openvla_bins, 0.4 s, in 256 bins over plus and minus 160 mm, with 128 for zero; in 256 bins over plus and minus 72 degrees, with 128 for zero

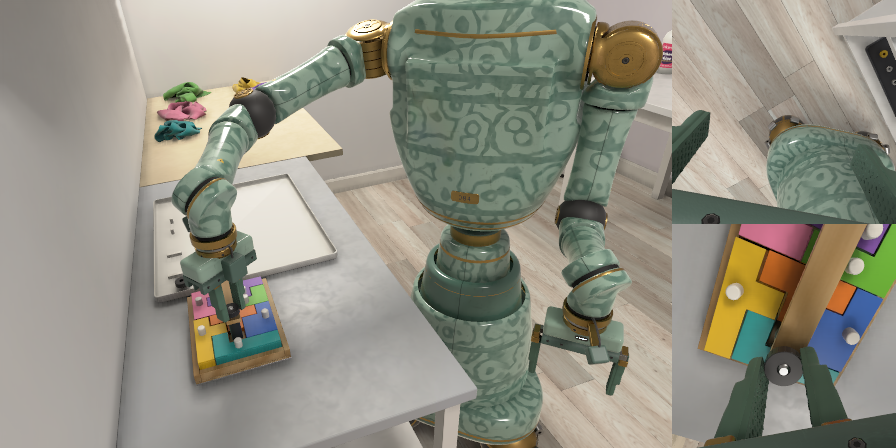R -176 140 796, 7 86 50, 60 -44 67, 26. L 403 259 816, 7 86 51, -89 -18 42, 110. Base. Camera 1373, -7 -86 -51

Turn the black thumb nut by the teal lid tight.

128 128 129 130 147 140 43 128 128 128 128 128 128 255 128 128 128
